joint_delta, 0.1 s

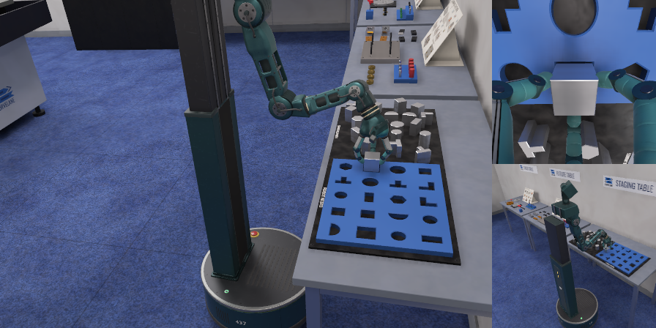R joints 1 8 104 -17 -76 -155, 483 -40 888, 0 0 -100, -89 46 0, 52, tips 0 -35 152, 31 18 152, -28 16 151. Torso joints 750. Base. Camera 579 -1426 1708, -32 79 -51, 94 32 -10

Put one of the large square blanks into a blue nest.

R500498492499510503485t500518494i478484489m519489492 B500500500
